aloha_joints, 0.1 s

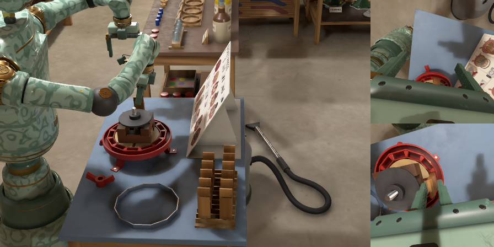R joints 79 1 -68 75 130 -137 -50, 456 36 968, -21 3 -98, 12 99 0, 24. L joints 98 57 -78 122 -127 125 105, 407 243 1056, 0 0 -100, 99 -11 0, 110. Torso joints 323. Base. Camera 602 -1648 1915, 1 85 -53, 100 -4 -4
[1.711, 0.992, -1.364, 2.121, -2.223, 2.183, 1.832, 1.00, 1.372, 0.016, -1.190, 1.313, 2.263, -2.395, -0.876, 0.22, 0.323, 0.000, 0.000, 0.000]

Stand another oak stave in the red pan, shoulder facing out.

[1.711, 0.992, -1.364, 2.121, -2.223, 2.183, 1.832, 1.00, 1.405, 0.018, -1.199, 1.317, 2.303, -2.399, -0.858, 0.22, 0.323, 0.000, 0.000, 0.000]
